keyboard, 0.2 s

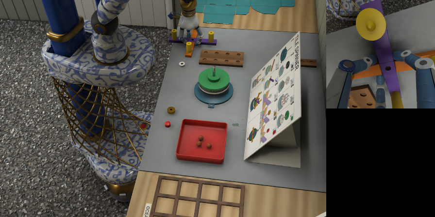R 35 1213 1530, 0 100 -1, 83 1 56, 41, tips 0 -17 147, 30 17 147, -29 17 147. Base. Camera 1228, -5 73 68, 100 7 0

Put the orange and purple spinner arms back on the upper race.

> x5 thumb 0 5 0
